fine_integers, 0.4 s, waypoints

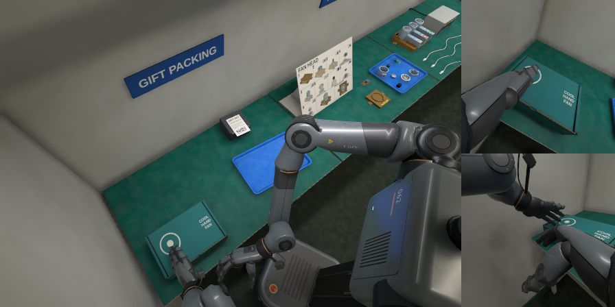R 367 217 910, -11 73 -68, 97 21 6, 90, tips 17 -5 124, 28 98 125, 6 104 125, -13 40 67. L 519 207 915, -7 -75 -66, -93 -20 32, 28, tips 58 -103 74, 33 -143 97, 6 -153 102, -22 -144 97. Base. Camera 383 272 1838, 21 -45 -87, -89 -46 2
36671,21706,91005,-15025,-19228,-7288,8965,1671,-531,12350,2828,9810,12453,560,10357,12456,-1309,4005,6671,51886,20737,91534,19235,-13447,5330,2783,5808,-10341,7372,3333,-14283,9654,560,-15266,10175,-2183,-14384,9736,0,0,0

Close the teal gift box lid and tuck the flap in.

38853,16736,92403,-16414,-16454,-7509,5404,1703,1302,12359,2646,7751,12469,560,8350,12455,-1298,4004,6649,51801,20694,92001,19209,-13272,5223,2825,5798,-10404,7398,3328,-14238,9582,560,-15204,10209,-2182,-14278,9844,0,0,-2
